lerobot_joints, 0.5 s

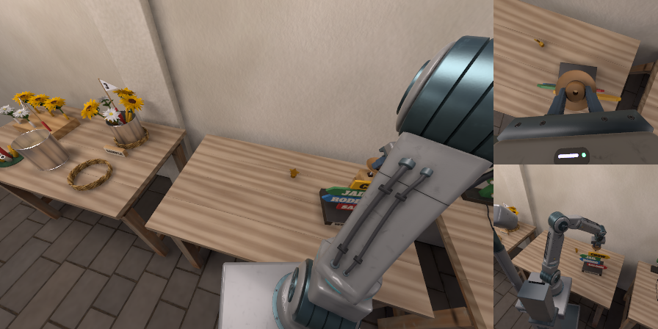R joints 23 13 -26 113 28 47 107, 423 -299 327, 32 2 -95, 11 -99 1, 36. Torso joints 555. Base. Camera 2 150 804, 66 0 -75, -1 -100 0
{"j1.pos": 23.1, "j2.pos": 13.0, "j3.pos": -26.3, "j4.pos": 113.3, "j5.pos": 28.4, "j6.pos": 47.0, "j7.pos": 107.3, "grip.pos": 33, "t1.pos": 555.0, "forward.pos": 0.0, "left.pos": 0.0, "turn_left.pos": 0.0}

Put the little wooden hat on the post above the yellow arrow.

{"j1.pos": 22.6, "j2.pos": 14.1, "j3.pos": -25.8, "j4.pos": 112.6, "j5.pos": 29.1, "j6.pos": 46.4, "j7.pos": 107.8, "grip.pos": 24, "t1.pos": 555.0, "forward.pos": 0.0, "left.pos": 0.0, "turn_left.pos": 0.0}
